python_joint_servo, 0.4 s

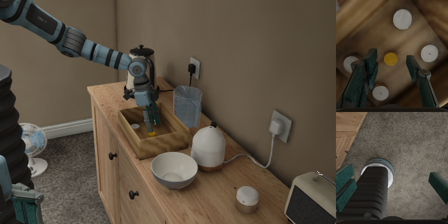R joints 70 0 45 0 -115 0, 553 -212 1126, 0 0 -100, 0 -100 0, 120. L joints 5 50 57 57 -60 -13, 336 562 865, 25 5 -97, 24 -97 2, 51. Torso joints 488. Camera 870 -343 1497, -40 78 -48, 88 48 5
right.servo_j([1.215, 0.000, 0.794, 0.000, -2.009, 0.000])
right.gripper.move(0.120)
left.servo_j([0.085, 0.868, 1.001, 0.990, -1.042, -0.226])
left.gripper.move(0.051)
torso.move(0.488)

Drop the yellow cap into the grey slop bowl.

right.servo_j([1.217, 0.000, 0.789, 0.000, -2.007, 0.000])
left.servo_j([0.100, 0.839, 0.970, 0.944, -1.018, -0.220])
